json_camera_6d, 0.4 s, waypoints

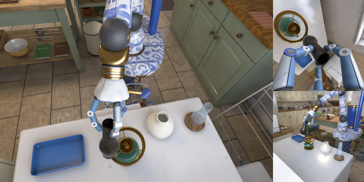R -75 106 456, -10 96 27, -54 18 -82, 34, tips 0 -24 145, 21 12 145, -24 13 146. Base. Camera 729, 6 -55 -83
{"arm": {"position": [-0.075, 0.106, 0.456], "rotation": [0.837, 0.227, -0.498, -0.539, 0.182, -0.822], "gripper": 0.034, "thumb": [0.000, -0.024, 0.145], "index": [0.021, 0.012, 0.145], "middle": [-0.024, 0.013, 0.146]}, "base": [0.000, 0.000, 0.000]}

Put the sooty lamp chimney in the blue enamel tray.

{"arm": {"position": [-0.211, 0.145, 0.497], "rotation": [0.695, 0.427, -0.578, -0.693, 0.188, -0.696], "gripper": 0.019, "thumb": [0.000, -0.021, 0.144], "index": [0.015, 0.011, 0.143], "middle": [-0.015, 0.010, 0.143]}, "base": [0.000, 0.000, 0.000]}
